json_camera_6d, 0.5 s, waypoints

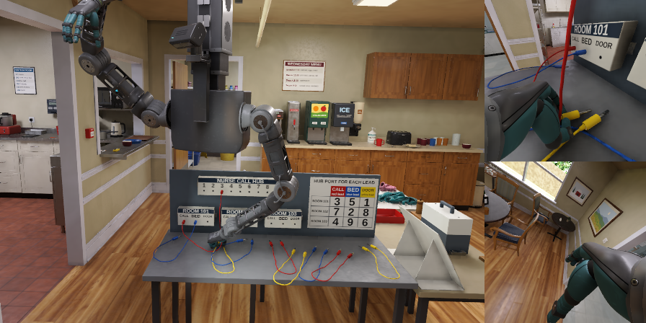R -501 -386 1154, -3 98 19, -26 18 -95, 96, tips 15 -12 123, 21 106 124, 4 106 125, -13 107 122. L -133 449 1899, 5 76 65, 99 5 -15, 2, tips 18 -34 107, 18 -57 109, 7 -44 64, -10 -41 57. Base. Camera 812, 3 -98 -19
{"right": {"position": [-0.501, -0.386, 1.154], "rotation": [0.966, 0.073, -0.246, -0.256, 0.180, -0.950], "gripper": 0.096, "thumb": [0.015, -0.012, 0.123], "index": [0.021, 0.106, 0.124], "middle": [0.004, 0.106, 0.125], "ring": [-0.013, 0.107, 0.122]}, "left": {"position": [-0.133, 0.449, 1.899], "rotation": [0.145, -0.646, 0.749, 0.988, 0.053, -0.145], "gripper": 0.002, "thumb": [0.018, -0.034, 0.107], "index": [0.018, -0.057, 0.109], "middle": [0.007, -0.044, 0.064], "ring": [-0.010, -0.041, 0.057]}, "base": [0.000, 0.000, 0.000]}

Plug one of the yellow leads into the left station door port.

{"right": {"position": [-0.501, -0.386, 1.154], "rotation": [0.966, 0.073, -0.247, -0.256, 0.180, -0.950], "gripper": 0.096, "thumb": [0.015, -0.012, 0.123], "index": [0.021, 0.106, 0.124], "middle": [0.004, 0.106, 0.125], "ring": [-0.013, 0.107, 0.122]}, "left": {"position": [-0.162, 0.390, 1.899], "rotation": [0.070, -0.653, 0.754, 0.998, 0.040, -0.058], "gripper": 0.000, "thumb": [0.019, -0.045, 0.101], "index": [0.021, -0.044, 0.102], "middle": [0.007, -0.045, 0.062], "ring": [-0.010, -0.042, 0.056]}, "base": [0.000, 0.000, 0.000]}
